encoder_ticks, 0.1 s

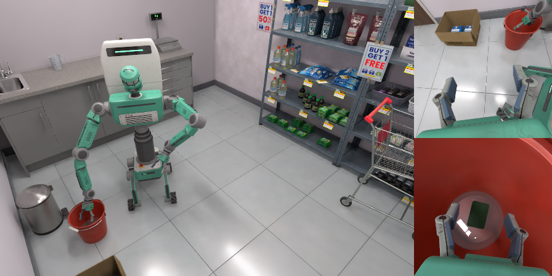R joints 41 33 52 44 -11 22 153, 434 -519 201, 50 -22 -84, -40 -92 0, 85. L joints 95 24 31 129 -17 48 118, 379 87 565, 47 -57 -67, -77 -64 0, 102. Torso joints 105. Base. Camera 1975 144 1955, -80 17 -57, 21 98 0
2518,2424,2643,2547,1928,2298,3786,85,3134,2322,2405,3511,1850,2595,3388,102,105,0,0,2048

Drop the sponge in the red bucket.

2533,2442,2640,2586,1930,2319,3779,85,3134,2322,2405,3511,1850,2595,3388,102,105,0,0,2048
